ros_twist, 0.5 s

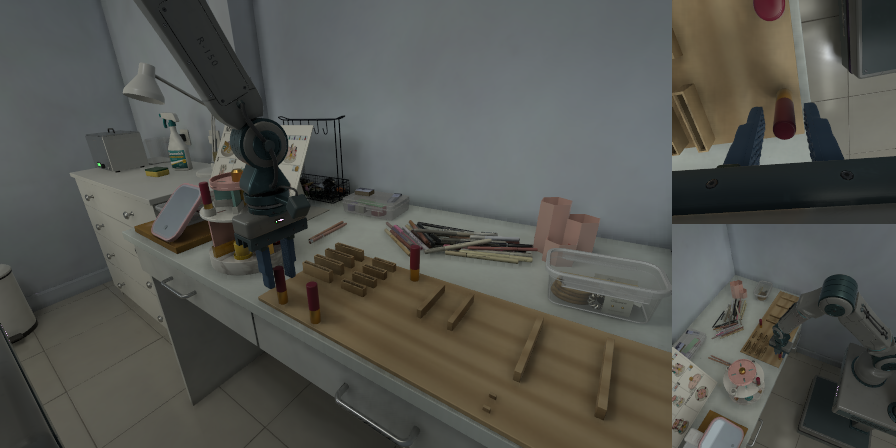R 491 24 63, 0 0 -100, -99 11 0, 34. Base. Camera 177 -368 349, 72 59 -37, 61 -79 -7

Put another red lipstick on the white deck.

twist: {linear: {x: 0.000, y: 0.000, z: 0.000}, angular: {x: 0.00, y: 0.00, z: 0.00}}
gripper: {position: 0.000}
cmd_vel: {linear: {x: 0.000, y: 0.000}, angular: {z: 0.000}}
